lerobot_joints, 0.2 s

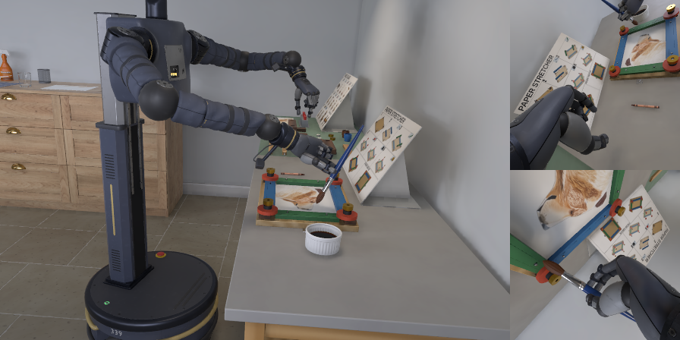R joints 67 42 -89 89 16 -28 -29, 703 -170 153, 91 -26 -33, 14 93 -34, 9, tips 15 35 124, 24 60 125, 6 60 125, -10 43 56, -20 39 54. L joints 53 72 -52 111 80 -59 0, 514 302 224, 1 0 -100, -82 57 -1, 28, tips 15 -17 125, 15 -77 126, 6 -43 74, -10 -40 66, -21 -39 60. Torso joints 690. Base. Camera 827 -1289 501, -29 91 -31, 95 32 4
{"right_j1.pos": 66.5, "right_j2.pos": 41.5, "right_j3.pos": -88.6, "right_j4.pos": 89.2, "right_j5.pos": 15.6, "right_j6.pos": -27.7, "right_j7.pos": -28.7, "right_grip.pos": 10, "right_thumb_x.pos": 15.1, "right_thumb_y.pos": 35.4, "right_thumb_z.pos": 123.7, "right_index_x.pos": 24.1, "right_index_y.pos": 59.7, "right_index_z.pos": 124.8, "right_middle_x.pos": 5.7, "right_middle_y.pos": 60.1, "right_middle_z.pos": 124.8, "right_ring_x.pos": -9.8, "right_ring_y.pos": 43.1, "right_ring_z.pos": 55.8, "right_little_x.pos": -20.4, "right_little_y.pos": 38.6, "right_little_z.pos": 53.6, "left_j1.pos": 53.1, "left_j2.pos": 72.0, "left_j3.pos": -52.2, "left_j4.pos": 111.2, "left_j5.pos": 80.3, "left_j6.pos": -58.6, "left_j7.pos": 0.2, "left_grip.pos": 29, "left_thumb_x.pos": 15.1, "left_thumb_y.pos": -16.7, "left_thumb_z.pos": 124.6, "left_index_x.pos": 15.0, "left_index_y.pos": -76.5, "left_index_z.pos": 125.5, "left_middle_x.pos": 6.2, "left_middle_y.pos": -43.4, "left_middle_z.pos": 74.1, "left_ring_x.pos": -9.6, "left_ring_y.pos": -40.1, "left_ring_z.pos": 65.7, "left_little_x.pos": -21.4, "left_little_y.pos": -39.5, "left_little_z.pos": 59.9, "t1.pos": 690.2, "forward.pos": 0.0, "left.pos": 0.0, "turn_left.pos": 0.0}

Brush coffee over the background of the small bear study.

{"right_j1.pos": 72.0, "right_j2.pos": 38.0, "right_j3.pos": -97.2, "right_j4.pos": 88.1, "right_j5.pos": 19.4, "right_j6.pos": -22.2, "right_j7.pos": -37.3, "right_grip.pos": 0, "right_thumb_x.pos": 16.7, "right_thumb_y.pos": 59.5, "right_thumb_z.pos": 113.7, "right_index_x.pos": 21.7, "right_index_y.pos": 46.5, "right_index_z.pos": 119.8, "right_middle_x.pos": 5.5, "right_middle_y.pos": 47.5, "right_middle_z.pos": 119.3, "right_ring_x.pos": -10.0, "right_ring_y.pos": 42.4, "right_ring_z.pos": 55.8, "right_little_x.pos": -19.7, "right_little_y.pos": 38.6, "right_little_z.pos": 53.9, "left_j1.pos": 52.9, "left_j2.pos": 72.1, "left_j3.pos": -52.3, "left_j4.pos": 111.1, "left_j5.pos": 80.3, "left_j6.pos": -58.4, "left_j7.pos": 0.1, "left_grip.pos": 29, "left_thumb_x.pos": 14.9, "left_thumb_y.pos": -16.9, "left_thumb_z.pos": 124.6, "left_index_x.pos": 15.7, "left_index_y.pos": -76.8, "left_index_z.pos": 125.5, "left_middle_x.pos": 6.4, "left_middle_y.pos": -43.4, "left_middle_z.pos": 73.8, "left_ring_x.pos": -9.6, "left_ring_y.pos": -40.0, "left_ring_z.pos": 65.7, "left_little_x.pos": -21.2, "left_little_y.pos": -39.5, "left_little_z.pos": 60.0, "t1.pos": 691.2, "forward.pos": 0.0, "left.pos": 0.0, "turn_left.pos": 0.0}
